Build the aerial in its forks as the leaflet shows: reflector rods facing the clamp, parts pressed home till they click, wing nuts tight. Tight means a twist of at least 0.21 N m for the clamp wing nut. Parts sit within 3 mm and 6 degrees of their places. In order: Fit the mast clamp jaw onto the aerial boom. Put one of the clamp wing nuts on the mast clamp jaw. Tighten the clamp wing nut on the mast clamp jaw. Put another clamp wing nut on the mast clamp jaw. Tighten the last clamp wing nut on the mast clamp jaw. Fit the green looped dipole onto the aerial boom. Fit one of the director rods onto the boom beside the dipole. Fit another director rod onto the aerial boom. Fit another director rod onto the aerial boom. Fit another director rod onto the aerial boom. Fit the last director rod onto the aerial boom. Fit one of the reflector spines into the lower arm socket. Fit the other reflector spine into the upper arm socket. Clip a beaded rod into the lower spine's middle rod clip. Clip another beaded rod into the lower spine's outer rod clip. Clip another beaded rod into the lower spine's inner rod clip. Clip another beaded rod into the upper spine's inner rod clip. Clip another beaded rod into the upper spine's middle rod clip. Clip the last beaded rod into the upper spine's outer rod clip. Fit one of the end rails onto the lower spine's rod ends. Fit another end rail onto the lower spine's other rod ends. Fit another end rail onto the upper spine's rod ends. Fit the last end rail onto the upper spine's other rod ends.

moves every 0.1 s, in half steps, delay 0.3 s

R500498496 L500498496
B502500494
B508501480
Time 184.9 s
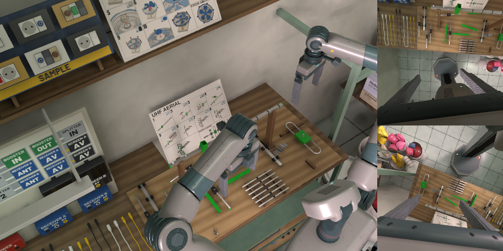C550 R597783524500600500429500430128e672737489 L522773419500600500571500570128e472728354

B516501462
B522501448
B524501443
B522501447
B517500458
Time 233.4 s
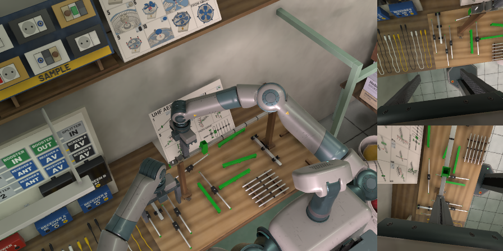C550 R474836493500600499554499416002e558748488 L454824421500600499585500553128e424773344

R504498500
hold
R504496500501500497535
R504492500
R504490498500476500500
R504494498500430500500
R504496500500390500500
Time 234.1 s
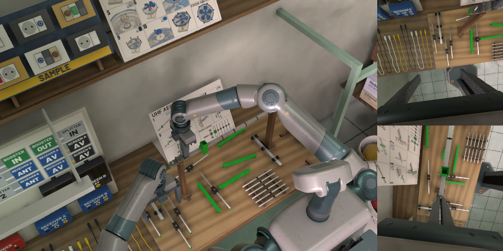C550 R474836493501600500553499415020e557748488 L454824421500600499585500553128e424773344

R504498500500368500500
R503498501500362500500
R504498500500360500500
R504498498500358500500e499528516
R504498498498358501500
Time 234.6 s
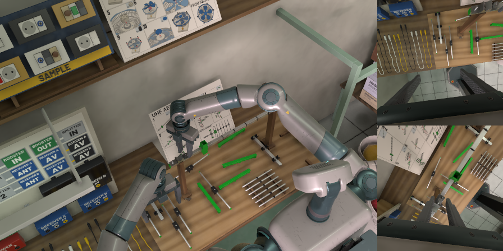C550 R474835493501600500588499453037e558751490 L454824421500600500585500553128e424773344

R504498498498360501500
R504498500498360501500
R503500501500360500500
R503498501500358500500
R504498498500358500500
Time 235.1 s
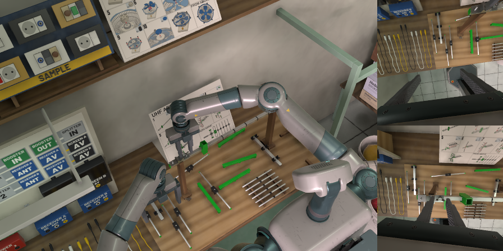C550 R474835493501600500580499560037e559758496 L454824421500600500585500553128e424773344

R504498498498360501500
R504500498498376501500
R504504498498404501500
R504504498500434500500e496512500
R504504498500456500500
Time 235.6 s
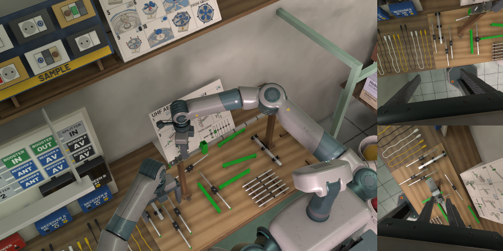C550 R474835493500600501498499600037e560763498 L454824421500600500585500553128e424773344

R504500498500472500500
R504498498
R504498500500494500500
hold
R504498500501500502463
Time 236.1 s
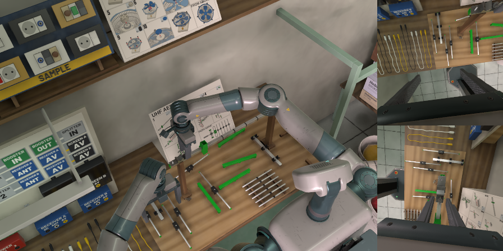C550 R474836493500600500449500586037e560765500 L454824421500600499585500553128e424773344

hold
hold
R502496499500500500500
R502496499500524500500
R502496499500566500500
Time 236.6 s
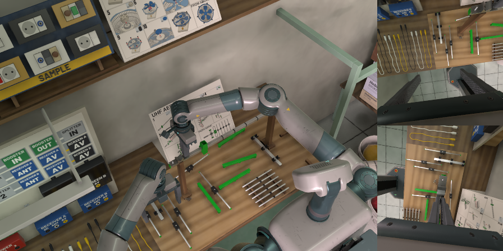C550 R474836493500600500447500585002e560765500 L454824421500600499585500553128e424773344

R504496498500604500500
R504496498502624499500
R504496500502630499500
R504498500503632501500
R504496500503634501500e492474479
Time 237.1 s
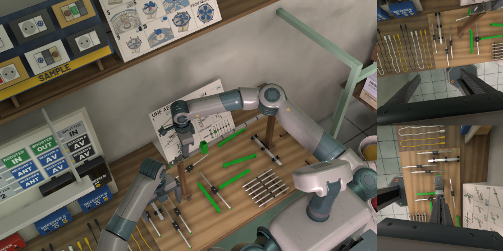C550 R474836493500600500475500597002e560764499 L454824421500600499585500553128e424773344

R504496500503634501500
R504496500500634500500
R503496501500632500500
R503496501502632499500
R502496499502632499500
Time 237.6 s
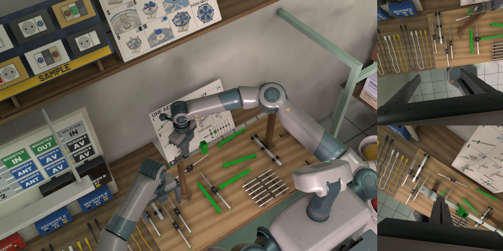C550 R474836493500600501565499576002e559759496 L454824421500600499585500553128e424773344

R504496498503634501500
R504496500503634501500
R504496500502634499500
R504496500502634499500e485478470
R504496498502610499500
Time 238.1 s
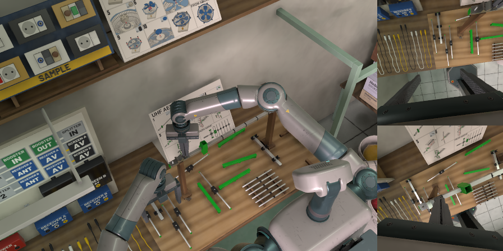C550 R474836493501600500598499478002e558753492 L454824421500600499585500553128e424773344

R504496500502568499500
R504494500502530499535
R504492500
R504492498500476500500
R504494498500430500500
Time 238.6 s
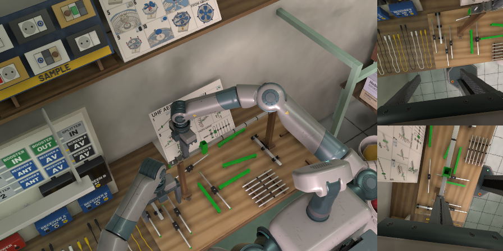C550 R474836493501600500554499416002e557748488 L454824421500600499585500553128e424773344

R504496498500390500500
R504498500500368500500
R504498500500360500500
R504498500500358500500
R504498500500358500500
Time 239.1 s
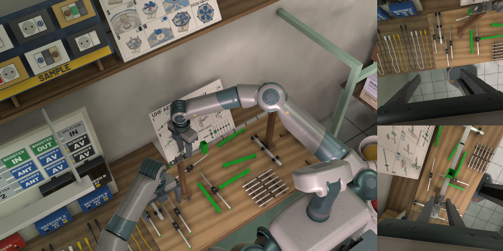C550 R474835493501600500577499436037e558750490 L454824421500600500585500553128e424773344

R503498501500360500500
R503498501500360500500e497530513
R502500499500360500500
R504498498500358500500
R504498498498358501500
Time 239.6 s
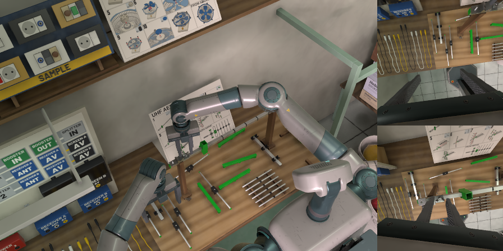C550 R474835493501600501594499533037e559756495 L454824421500600500585500553128e424773344

R504498500498358501500
R504498500500360500500
R504500498500376500500
R503504496500404500500
R504504498500434500500
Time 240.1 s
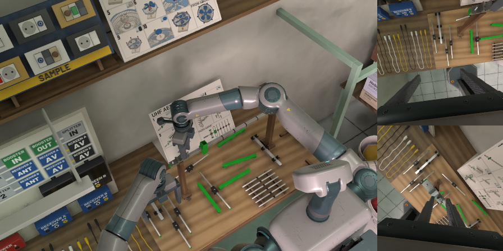C550 R474835493500600501519500598037e560762498 L454824421500600500585500553128e424773344

R504504498500456500500
R504500500500472500500
R504498498
hold
hold
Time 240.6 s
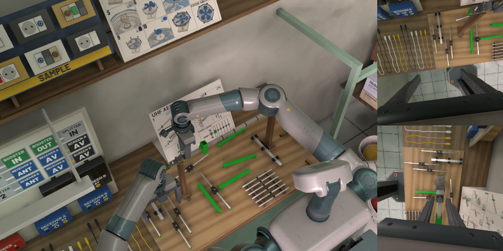C550 R474836493500600500451499587037e560766500 L454824421500600500585500553128e424773344

R504498498500500500463
hold
hold
hold
R503498501500524500500e494494492
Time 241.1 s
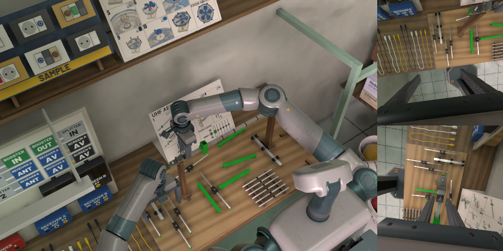C550 R474836493500600500447500585022e560766500 L454824421500600499585500553128e424773344

R503498501500564500500
R503498501500604500500
R504498500501624502500
R504498500503632501500
R504498500503632501500
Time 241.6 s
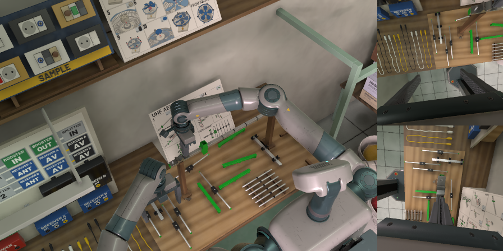C550 R474836493500600500459500591002e560765499 L454824421500600499585500553128e424773344

R504498500502634499500
R504498498500634500500e487480480
R504498498500634500500
R504498498502632499500
R504498498502632499500
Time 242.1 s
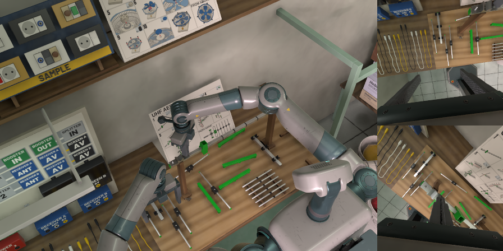C550 R474836493500600500558500582002e559759497 L454824421500600499585500553128e424773344

R504498498502632499500
R504498498502634499500
R504498500502634499500
R504498500502634499500
R504498500502632499500e487478471
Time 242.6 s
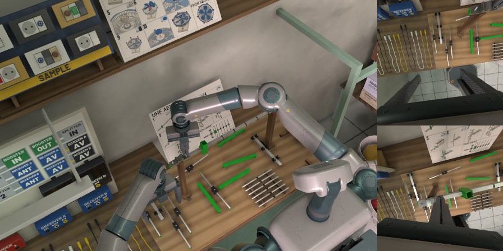C550 R474836493501600500600499498002e558754493 L454824421500600499585500553128e424773344

R504498500502610499500
R504498500502568499500
hold
hold
hold
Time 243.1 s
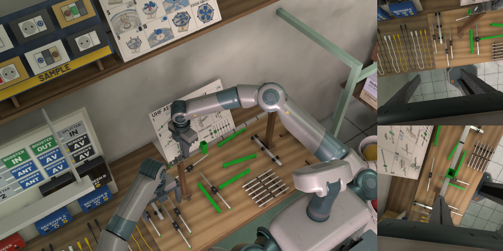C550 R474836493501600499564499423002e558750489 L454824421500600499585500553128e424773344

hold
R504494500502500499535
R504490498502492499500
R504490498502454499500
R504494498500410500500
R503498501500376500500
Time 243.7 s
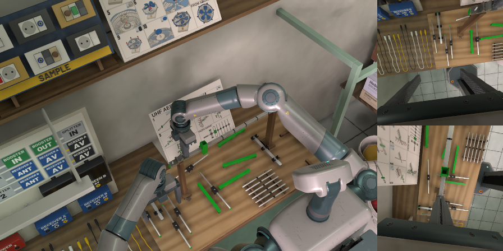C550 R474836493501600499553499415004e558749488 L454824421500600499585500553128e424773344

R503498501500364500500
R503498501500360500500
R504498498500360500500
R504498498500358500500
R504498500500358500500
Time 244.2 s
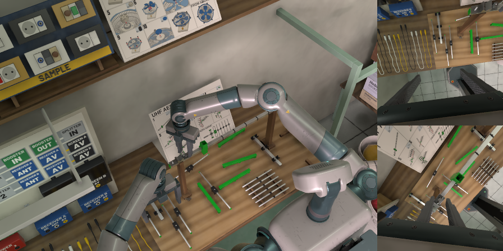C550 R474835493501600500592499462037e558752491 L454824421500600500585500553128e424773344

R503498501498358501500
R504498498498360501500e497528513
R504498498498360501500
R504498498500360500500
R504498498500358500500
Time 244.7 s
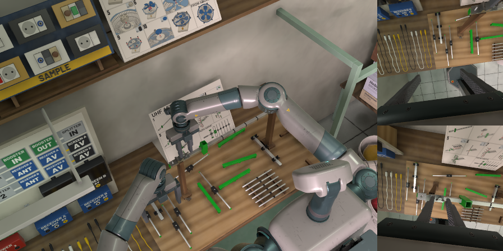C550 R474835493501600501573499569037e559759497 L454824421500600500585500553128e424773344

R502500499500364500500
R504502500500388500500
R504504500500420500500
R504504498498446501500
R504502498500464500500
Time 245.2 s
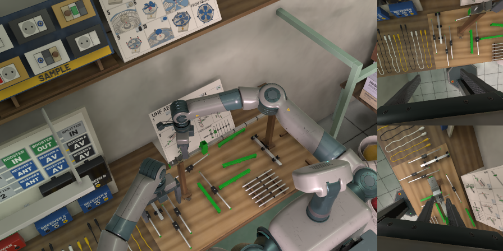C550 R474835493500600501479499598037e560764499 L454824421500600500585500553128e424773344

R504500498500480500500
R504498498500490500500
hold
R504498498500500500463
hold
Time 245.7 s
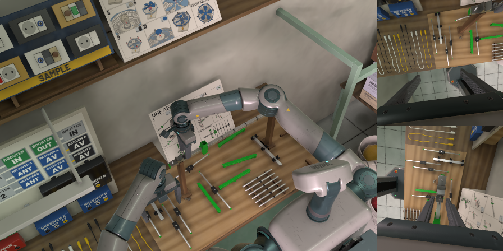C550 R474836493500600500448500585037e560766500 L454824421500600499585500553128e424773344

hold
hold
R502498499500506500500
R502498499501544502500
R503498501501586502500e495484489
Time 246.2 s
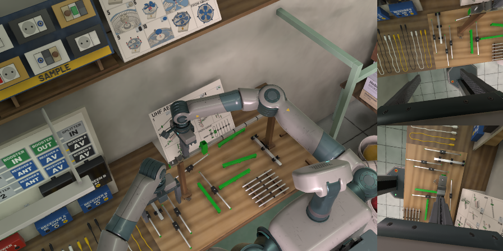C550 R474836493500600500447500585002e560766500 L454824421500600499585500553128e424773344

R504498500501616502500
R504498500501628502500
R503496501500632500500
R503496501500634500500
R503496501500634500500
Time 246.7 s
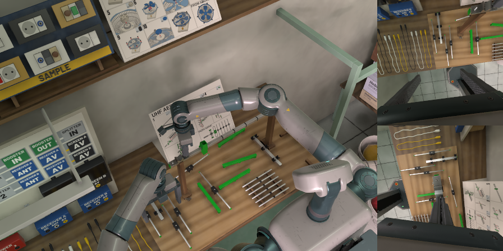C550 R474836493500600500483500599002e560764499 L454824421500600499585500553128e424773344

R504496500503634501500
R504496500503634501500
R504496500502632499500
R504496500502632499500e487476475
R504496500502632499500
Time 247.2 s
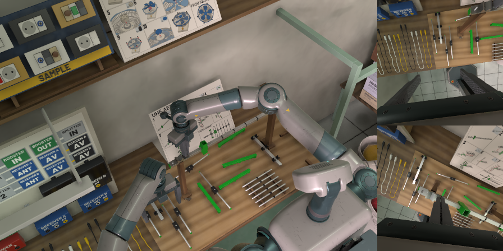C550 R474836493501600500573500569002e559760497 L454824421500600499585500553128e424773344

R504496498502634499500
R504496500502634499500
R504496500502634499500
R504496500502626499500
R504496500502590499500
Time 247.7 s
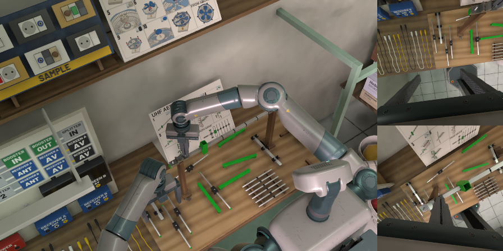C550 R474836493501600500598499478002e559754493 L454824421500600499585500553128e424773344

R504496500502548499535
R504492500
R504492498501496497500
R504494498502454499500
R504496498500408500500
